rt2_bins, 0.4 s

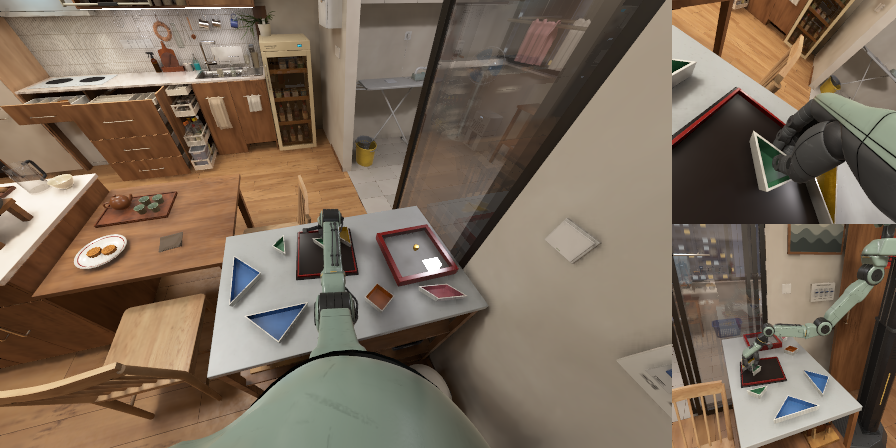R 768 202 37, -4 -2 -100, 94 33 -5, 3, tips 19 44 148, 30 67 150, 8 66 150, -13 51 68. Base. Camera 109 16 848, 68 14 -72, 20 -98 0

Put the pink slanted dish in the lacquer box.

0 128 128 128 128 128 128 224 128 124 129 128 131 128 128 133 128 128 127 135 128 128 128
